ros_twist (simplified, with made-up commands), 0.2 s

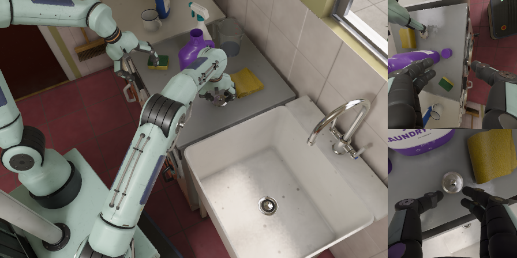R 757 69 918, 20 8 -98, 77 -63 11, 41, tips 0 -32 176, 15 31 177, -15 31 177. L 546 267 1099, 28 -17 -94, -93 18 -31, 83, tips 0 53 176, 15 -52 178, -15 -52 178. Camera 178 -529 1998, 31 43 -85, 75 -66 -6

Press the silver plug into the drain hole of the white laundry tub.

right_twist: {linear: {x: 0.014, y: 0.024, z: -0.005}, angular: {x: 0.00, y: -0.02, z: 0.09}}
right_gripper: {position: 0.045}
right_thumb: {thumb_x: 0.000, thumb_y: -0.032, thumb_z: 0.006}
right_index: {index_x: 0.000, index_y: 0.024, index_z: 0.007}
right_middle: {middle_x: 0.000, middle_y: 0.024, middle_z: 0.007}
left_twist: {linear: {x: 0.000, y: 0.000, z: 0.000}, angular: {x: 0.00, y: 0.00, z: 0.00}}
left_gripper: {position: 0.084}
left_thumb: {thumb_x: 0.000, thumb_y: 0.000, thumb_z: 0.000}
left_index: {index_x: 0.000, index_y: 0.000, index_z: 0.000}
left_middle: {middle_x: 0.000, middle_y: 0.000, middle_z: 0.000}
